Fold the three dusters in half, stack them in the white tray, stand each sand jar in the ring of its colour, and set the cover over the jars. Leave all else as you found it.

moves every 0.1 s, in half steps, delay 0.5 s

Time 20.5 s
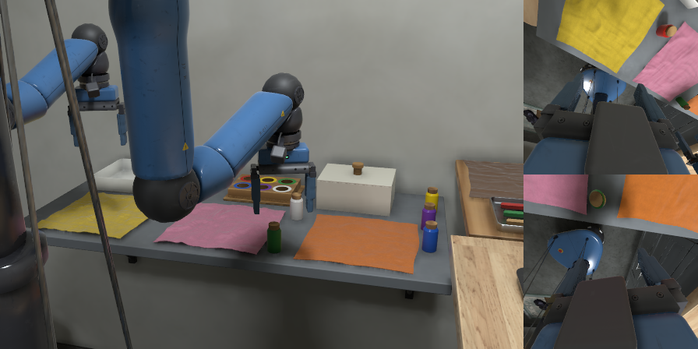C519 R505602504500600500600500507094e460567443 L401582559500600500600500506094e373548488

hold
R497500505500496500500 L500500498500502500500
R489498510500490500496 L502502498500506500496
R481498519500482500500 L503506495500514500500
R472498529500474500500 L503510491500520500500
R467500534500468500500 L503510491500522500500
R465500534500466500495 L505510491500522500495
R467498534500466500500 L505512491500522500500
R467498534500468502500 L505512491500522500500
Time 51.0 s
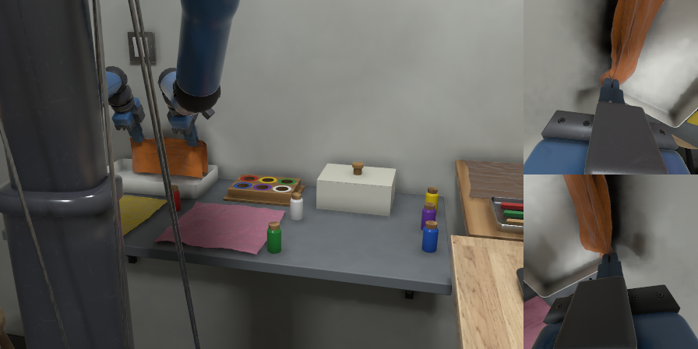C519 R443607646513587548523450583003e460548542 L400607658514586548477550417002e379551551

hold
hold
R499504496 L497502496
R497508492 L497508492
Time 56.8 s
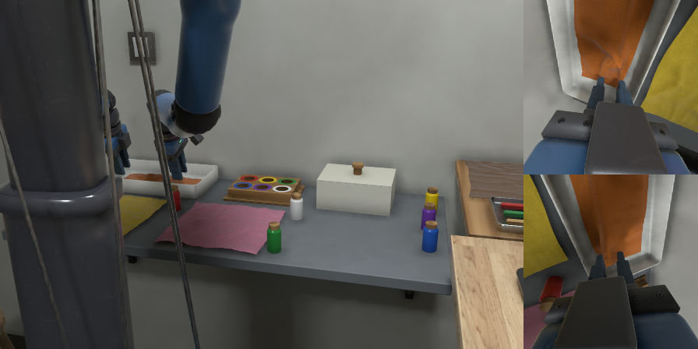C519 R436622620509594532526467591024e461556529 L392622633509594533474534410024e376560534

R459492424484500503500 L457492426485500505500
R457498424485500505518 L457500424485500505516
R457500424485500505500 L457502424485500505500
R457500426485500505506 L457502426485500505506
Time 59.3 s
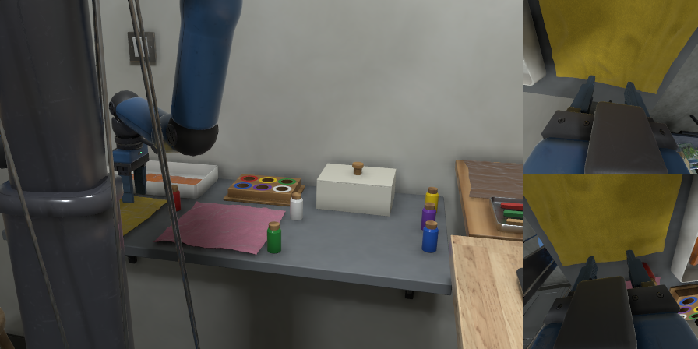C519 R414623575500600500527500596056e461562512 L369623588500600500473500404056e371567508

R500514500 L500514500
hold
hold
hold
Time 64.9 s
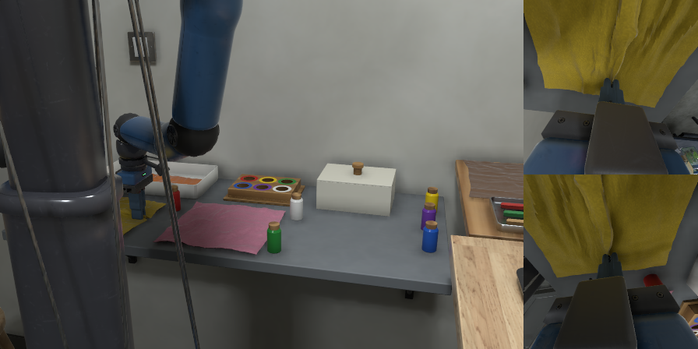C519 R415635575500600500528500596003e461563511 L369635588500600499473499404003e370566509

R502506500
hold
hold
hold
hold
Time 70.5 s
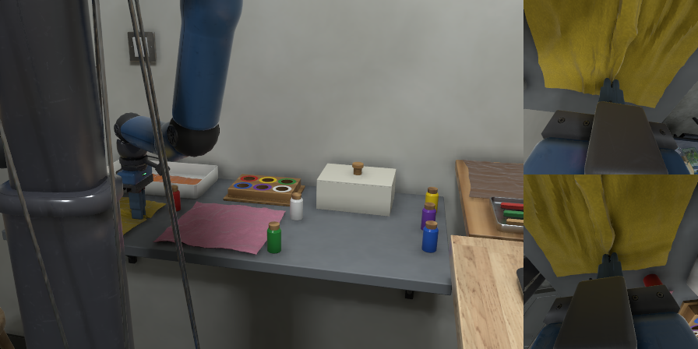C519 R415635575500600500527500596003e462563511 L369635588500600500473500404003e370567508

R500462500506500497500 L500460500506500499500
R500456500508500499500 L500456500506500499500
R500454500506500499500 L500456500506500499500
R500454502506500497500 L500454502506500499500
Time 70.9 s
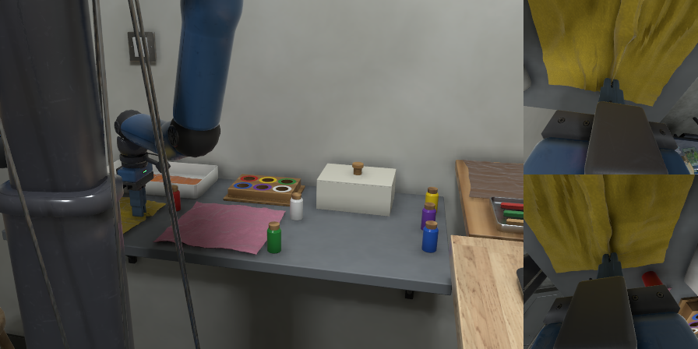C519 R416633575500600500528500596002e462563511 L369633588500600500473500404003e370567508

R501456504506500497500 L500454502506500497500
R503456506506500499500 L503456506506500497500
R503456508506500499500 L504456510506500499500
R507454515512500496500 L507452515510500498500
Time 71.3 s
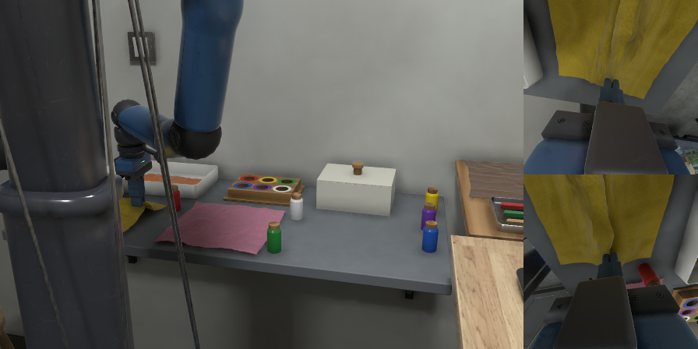C519 R415625575501600504528496596002e463564509 L369625588501600504473504404003e370567506

R508450523515500495500 L508450523515500495500
R509450529517500495500 L511450529519500493500
R509450533519500493500 L511452533519500495500
R512452535519500493500 L512452535519500495500
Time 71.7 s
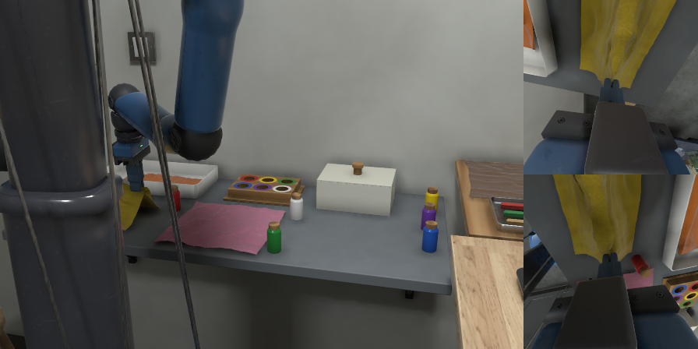C519 R416615575502600509527491596002e463564508 L369615589503600509473509404003e370567504

R512454537519500495500 L512454537519500495500
R515458542519500495500 L515458542517500495500
R520466547515500495500 L520466547515500495500
R525480555512500496500 L525478555512500496500
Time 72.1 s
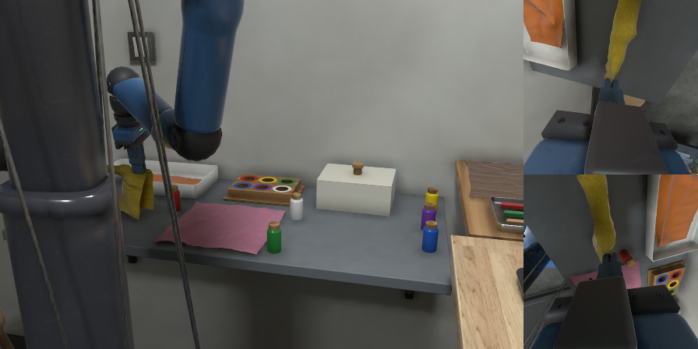C519 R417605580505598519527481594002e463564508 L371604594506598520473520406003e370567505

R529492562 L528490560506500497500
R529498564504500499500 L529498564504500499500
R529500562504500499500 L529502562504500499500
R529500562506500499500 L529500562504500499500
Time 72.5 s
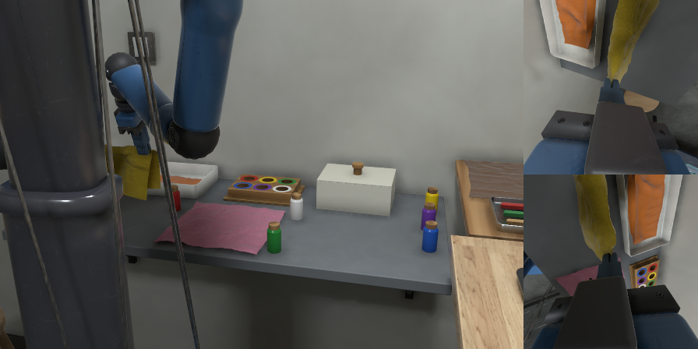C519 R420595588509594533526466590002e462563509 L373595602509594533474534410003e370567507

R528500560506500499500 L528500560504500499500
R528500560 L528500560506500497500
R529500562504500497500 L528500560506500497500
R531502562506500497500 L529500562504500499500
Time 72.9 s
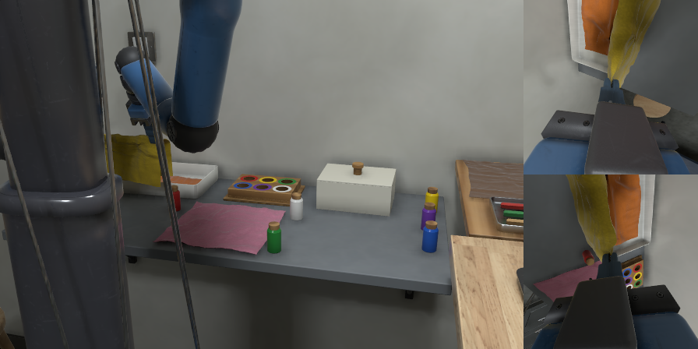C519 R426592601511592538525461588002e461561515 L379592615511592538475540412003e371565517

R530502560506500499500 L529500562504500499500
R529500562 L531500562506500499500
R528500558504500499500 L528500558
R522500545 L522498547504500499500
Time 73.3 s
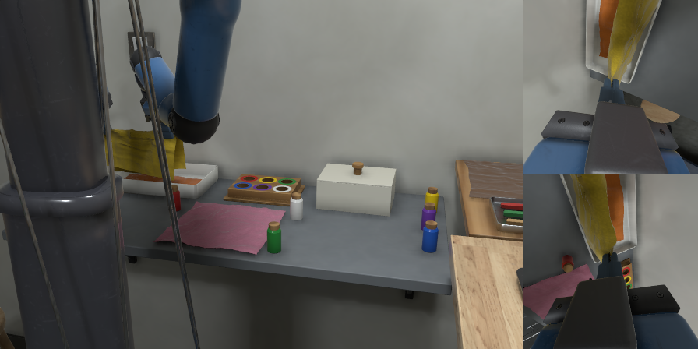C519 R432592615511591540525458587002e461559523 L385592629512590541475543413003e373562528

R515500530504500499500 L515498532
R507496515 L506498513
R503498504 L500498502
L500498498
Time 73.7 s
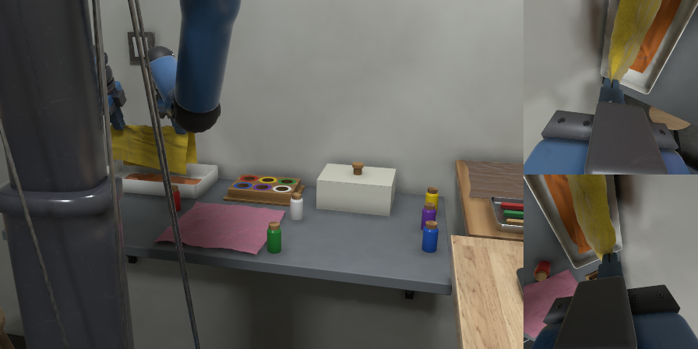C519 R439593629512589543524455586002e461555531 L392593642512589544476545414003e375558539

hold
hold
hold
hold
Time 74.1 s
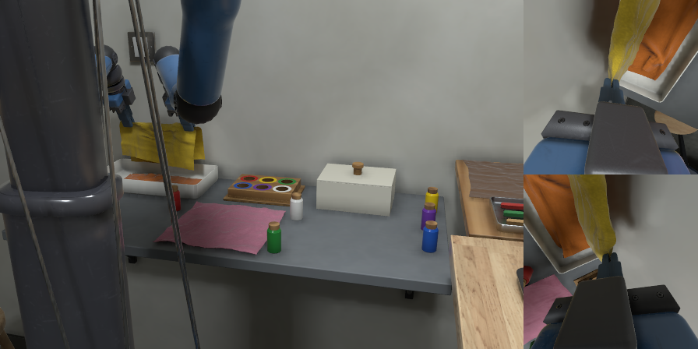C519 R442593637513588545524453585002e461552536 L395593650512588545476547415003e377555545

hold
hold
hold
hold
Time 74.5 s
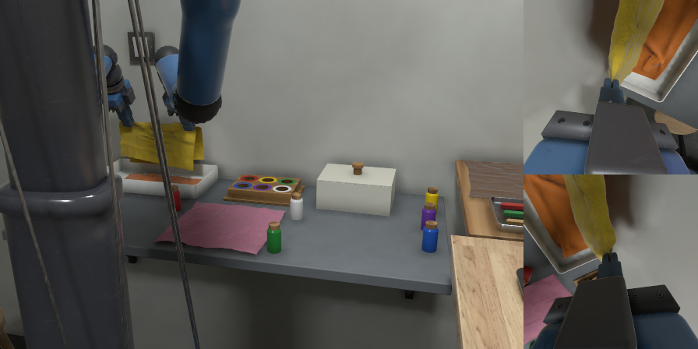C519 R442593637513588545524453585002e461552536 L395592650512588545476547415003e377555545

hold
hold
R500504502 L501504504502500500500
R501510506502500500500 L501510506
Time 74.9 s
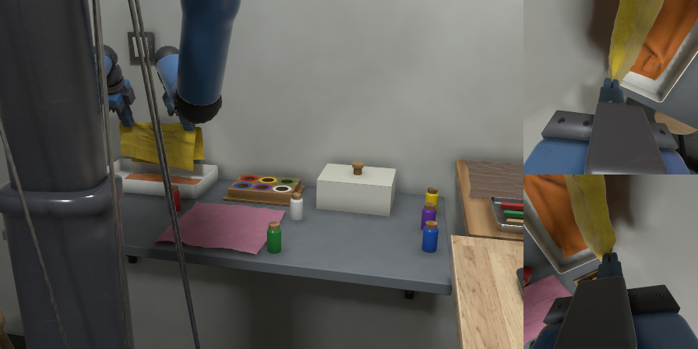C519 R442593637513588545524453585002e461552536 L395592650512588545476547415003e377555545

R502518512504500499500 L504518510502500498500
R505524515504500499500 L505524515504500497500
R505524517504500499500 L505526517504500499500
R503524518504500499500 L505526517504500499500
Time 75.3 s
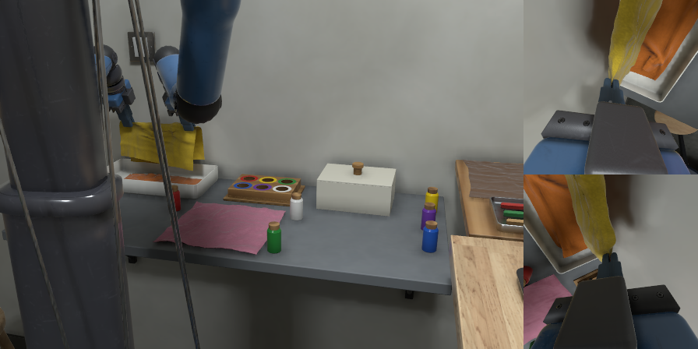C519 R442593637513588545524453585002e461552536 L395593650512588545476547415003e377555545

R503522516 L505524515
R504520513 L504522513
R504520513 L504518513
R504520513 L504518513
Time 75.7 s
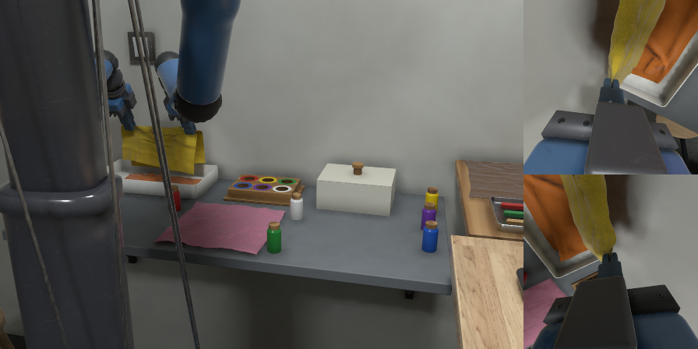C519 R443597639513587547524452584002e461552536 L396596652513587547476549416003e377554546

R504520510 L503520508
R502520502 L502520502
R499516496 L499516496
R496514488 L496514490
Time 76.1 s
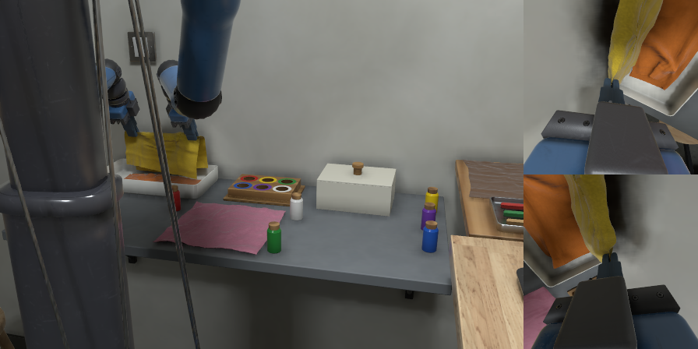C519 R443602643513587548524450583002e461550539 L397602656514587548477550417003e378553548

R495514483 L495512485
R495512481 L495512481
R495510481498500500500 L494512477498500500500
R494510477 L494510477496500501500
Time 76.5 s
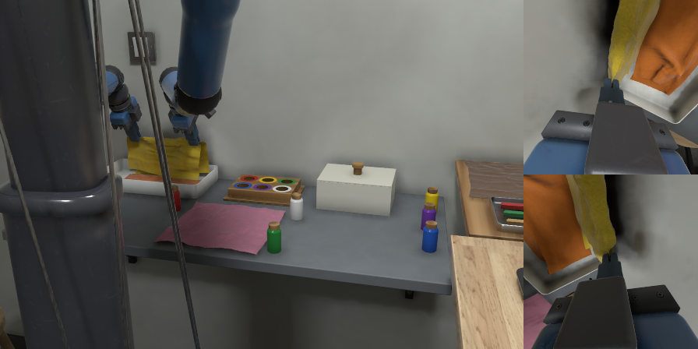C519 R444607645513587548524450583002e461549541 L398607658514587548477550417003e378551550

R492510475496500501500 L492510477496500501500
R492510477496500501500 L492512477496500501500
R494512479496500501500 L494512477496502501500
R494516477496500501500 L494514479496502503500
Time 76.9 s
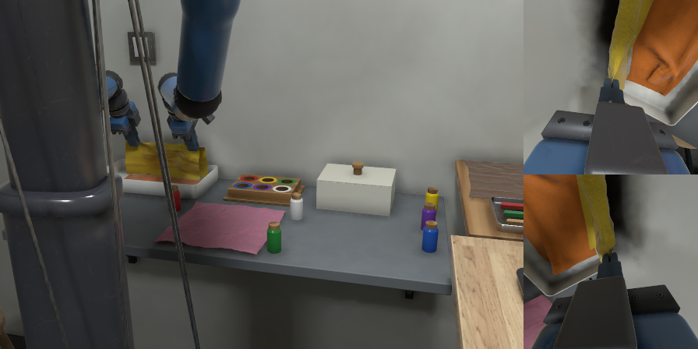C519 R443610642513587548524450583002e461551538 L397610655514586548477550417003e378553548

R494516479496500501500 L495516481496500503500
R495516481496500501500 L495516481496498501500
R495516481496500503500 L494518479496500501500
R494516479496500503500 L494518479496500501500
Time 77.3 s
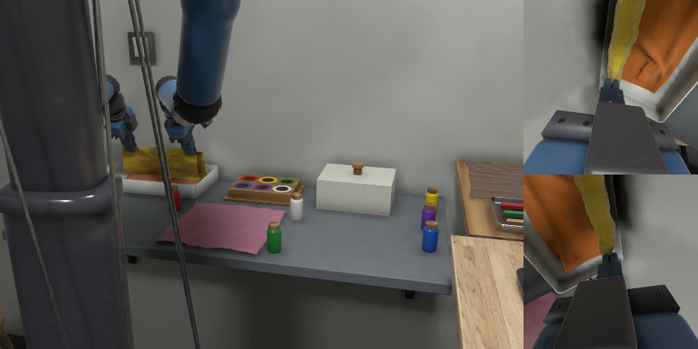C519 R442612637513588546524452585002e461552535 L395612650513588546476548415003e377555544

R494518479496500501500 L495516481494500501500
R493518481494500501500 L495518481494500501500
R495518483494500501500 L495520481496500501500
R495518483496500501500 L495520481496500503500
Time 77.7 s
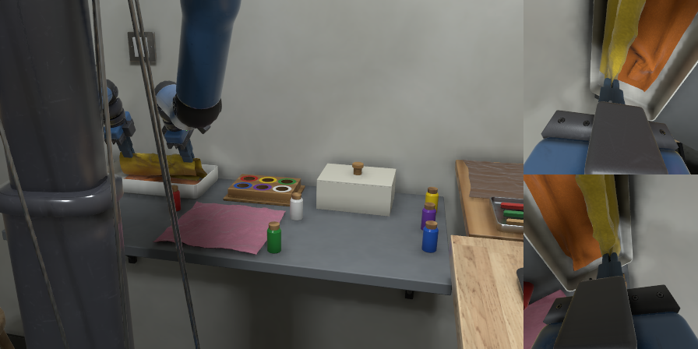C519 R441616632513589543524455586002e461554533 L394616646512589543476545414003e376557541

R495520481496500501500 L495518483494500503500
R495520483494500503500 L495518483494500501500
R497520484494500503500 L495520485496500501500
R497520484494500501500 L495520485494500501500
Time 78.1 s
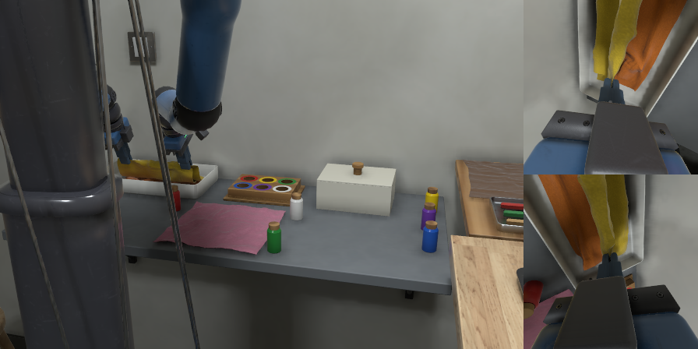C519 R439620628511591540525458588002e461555531 L393619641512591540475541412003e376558539

R496516488496500501500 L496516488
R497510492496500501500 L497512492496500503500
R499506496
L502500498500500500500
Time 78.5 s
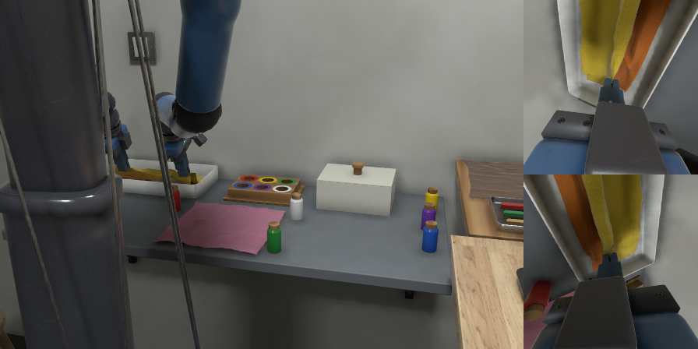C519 R438624624510592537525462589002e461556529 L392624637511593536475538411003e375559537

hold
hold
hold
hold
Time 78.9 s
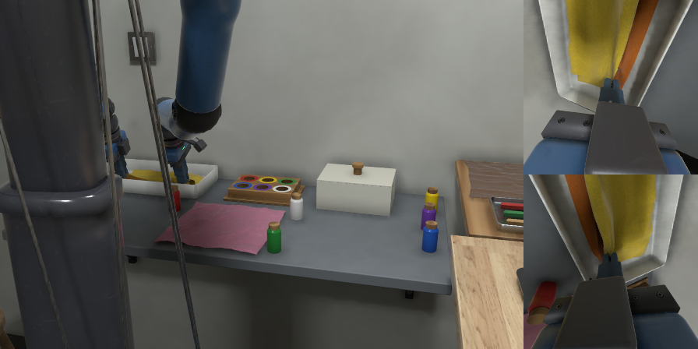C519 R438628621510594533526465590002e461556529 L391628635510594533474535410003e375559537

R500500500500500500522 L500500500500500500521
hold
L500498500
hold
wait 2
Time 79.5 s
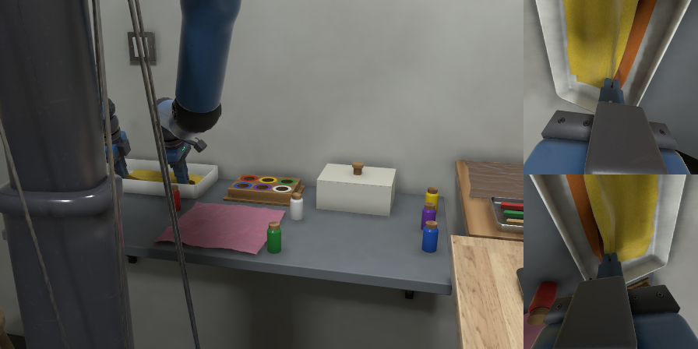C519 R438628621510594533526466590002e461556530 L391628634510594533474535410003e375559537

hold
L500500500
hold
hold
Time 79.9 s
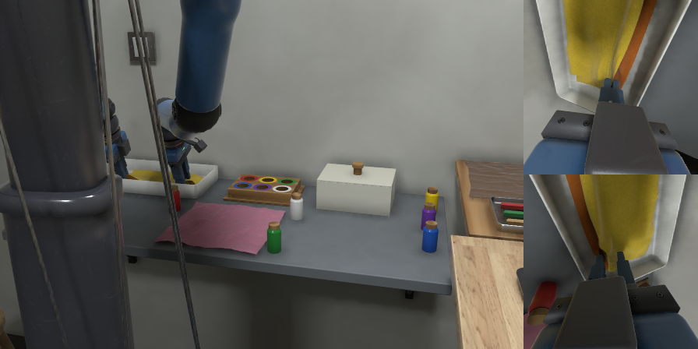C519 R438628621510594533526466590024e461556530 L391628634510594533474535410003e375559537

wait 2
R500494498 L500494498
R499488496 L498488498
R497480496 L497480496
R497474496 L499476494
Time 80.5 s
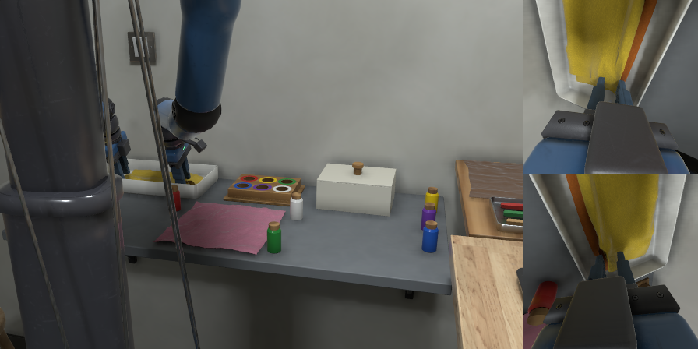C519 R438628621510594533526466590024e461556530 L391628635510594533474535410024e375559537

R497470494500500502500 L499472494
R499470492500500502507 L499470494498500500508
R498466488498500500500 L496464490496500503500
R495458485494500501513 L495458485494500503514
R495454481492500503500 L495454481492500501500
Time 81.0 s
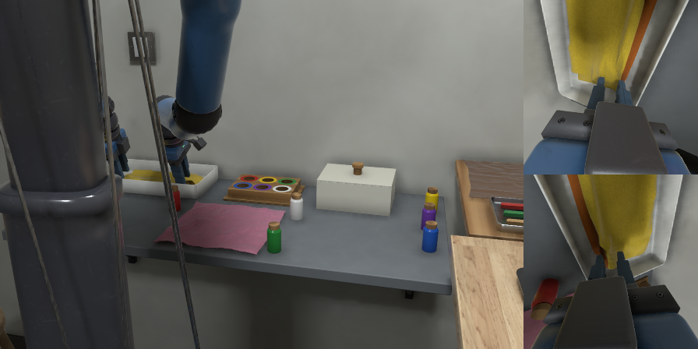C519 R437626621510594533526466590024e462556529 L391626634510594533474535410024e375559536

R495456481492500501516 L495456481492500501500
R496466487494500501500 L496466487494500501500
R496476490 L498476490496500501500
R499488496498500500500 L499486496
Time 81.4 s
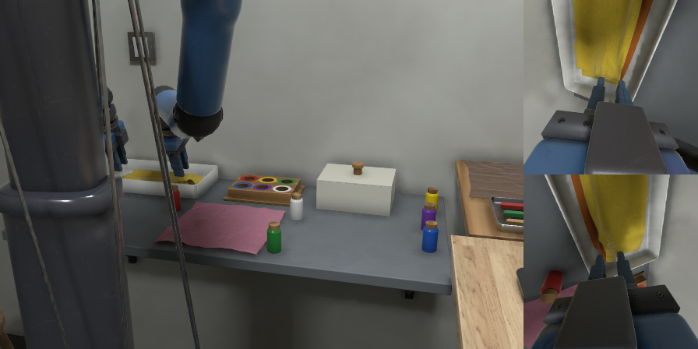C519 R437619619509594533526466591024e462557526 L390619633509594532474533409027e375560534

R500496498 L500496498498500500503
hold
hold
L500500500
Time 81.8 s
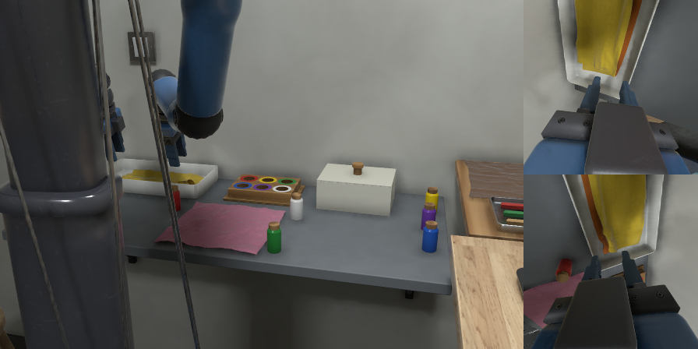C519 R436610615508596528526471592040e462558526 L389610629508596527474528408038e375560534

hold
hold
hold
hold
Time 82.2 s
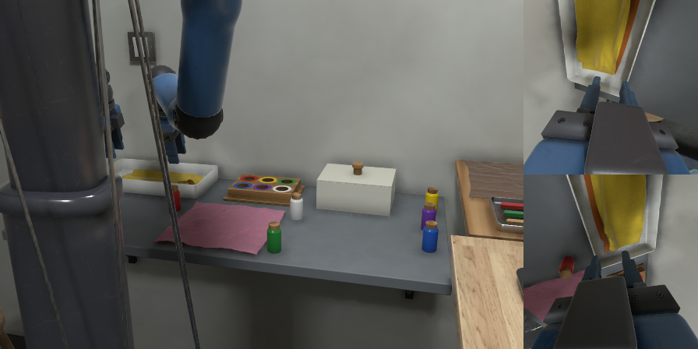C519 R436608615507596527526472592040e462558526 L389608628508596526474527407038e375560534

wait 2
R510496486498500500503 L510496484500500500503
R521494468496500501511 L521494468496500503511
R536490447492500503500 L536490447492500503500
R547486431490500504509 L545484432492500503505
R555488426488500502500 L552488424490500504500
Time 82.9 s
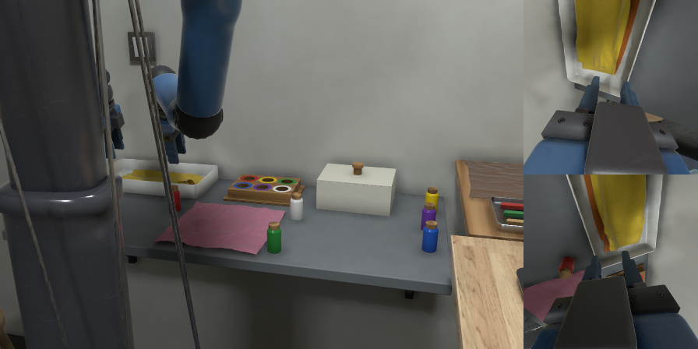C519 R436608615507596527526472592040e462558526 L389608628508596526474527407041e375560534

R557494426488500502500 L557494428490500502500
R559500429490500502500 L560500433490500502500
R562504433492500501500 L563504439490500502500
R563508437492500501500 L565508441492500501500
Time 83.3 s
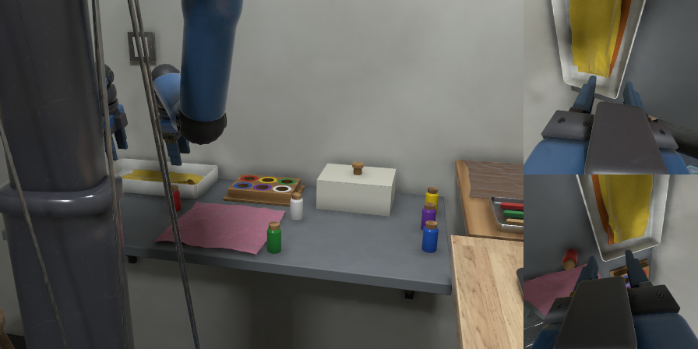C519 R440607609506597524526475593051e465560521 L393607622507597523473524407052e376562530

R565508437492500501500 L565508441492500501500
R564508435492500501500 L565508441492500501500
R564508435490500504500 L567508440492500501500
R564508435490500502500 L565508441492500501500
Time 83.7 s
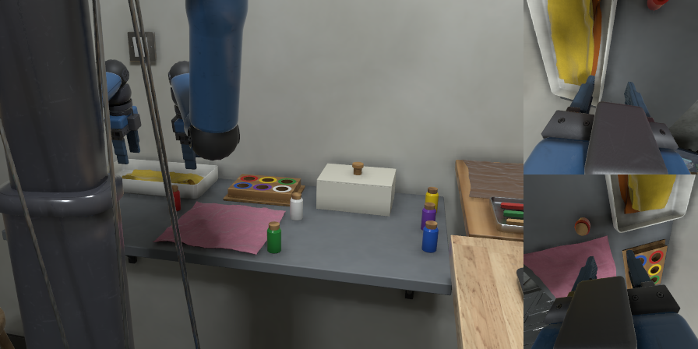C519 R452605592505599517527483595056e472565508 L406605606504598517473518405057e378564522

R562508435492500501500 L565508441492500501500
R563512437492500501500 L565510441490500502500
R563516439492500501500 L564514443490500502500
R554522446494500501500 L555522452494500501500
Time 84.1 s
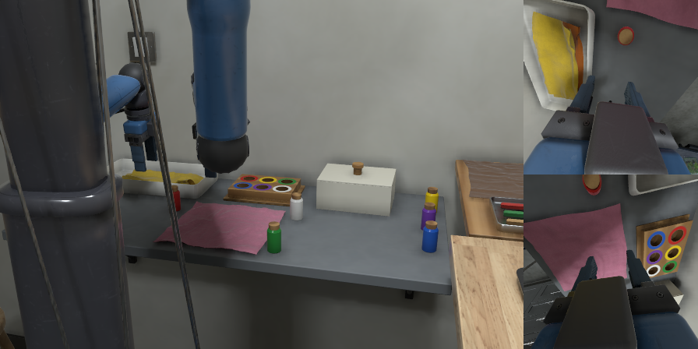C519 R467607578503599511527489596056e477567495 L420607593503599511473512404057e381565518

R542528459496500501500 L544530462496500501500
R534536470496500499500 L534536470496500499500
R527542477 L527540477
R519534483 L518534485498500500500
